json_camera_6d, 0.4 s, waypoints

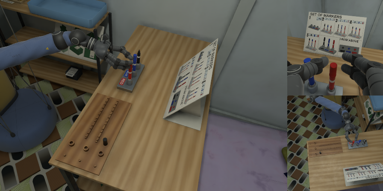R -76 -175 1064, 90 38 20, -16 73 -67, 30, tips 0 -27 177, 15 25 179, -15 26 178. Base. Camera 886, 8 -65 -76
{"arm": {"position": [-0.076, -0.175, 1.064], "rotation": [0.399, -0.571, -0.718, -0.164, 0.726, -0.668], "gripper": 0.030, "thumb": [0.000, -0.027, 0.177], "index": [0.015, 0.025, 0.179], "middle": [-0.015, 0.026, 0.178]}, "base": [0.000, 0.000, 0.000]}

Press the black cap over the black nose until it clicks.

{"arm": {"position": [-0.094, -0.138, 1.002], "rotation": [0.400, -0.570, -0.718, -0.164, 0.726, -0.668], "gripper": 0.030, "thumb": [0.000, -0.027, 0.176], "index": [0.015, 0.026, 0.178], "middle": [-0.015, 0.026, 0.178]}, "base": [-0.001, 0.000, 0.000]}
